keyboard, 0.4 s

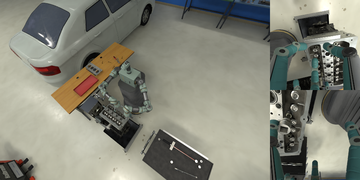R -353 1523 599, 13 99 5, 75 -13 65, 142, tips 0 -91 143, 71 41 147, -71 41 147. L -231 1504 438, -10 98 -14, -24 -16 -96, 44, tips 0 30 147, 26 -15 146, -26 -15 147. Base. Camera 2515, -7 87 49, 100 9 0

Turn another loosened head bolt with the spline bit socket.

R> d2 f4 w31 thumb 0 4 1 L> d1 r1 w1
